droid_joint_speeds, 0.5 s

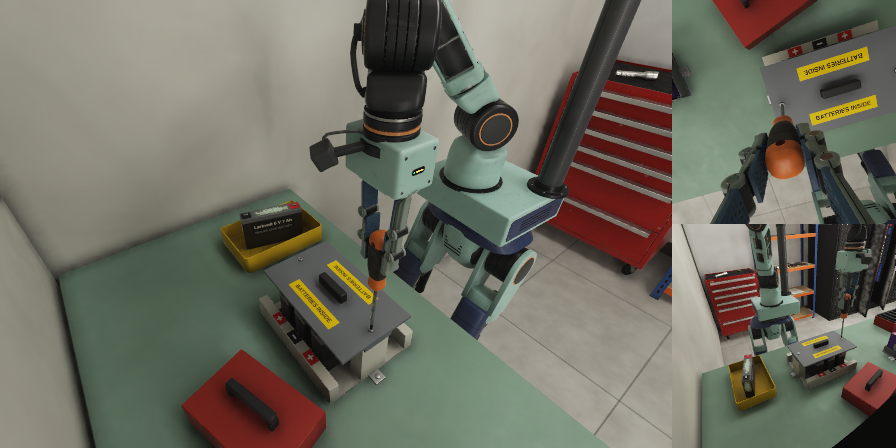R joints 26 37 73 90 -35 80 -131, 478 189 286, -1 -1 -100, 3 -100 1, 31. Torso joints 402. Base. Camera 747 485 636, -44 -66 -61, -83 55 0

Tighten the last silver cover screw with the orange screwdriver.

[-0.25, -0.24, -0.48, -0.02, 0.34, -0.14, 1.87, 1.00, 0.001, 0.000, 0.000, 0.000]
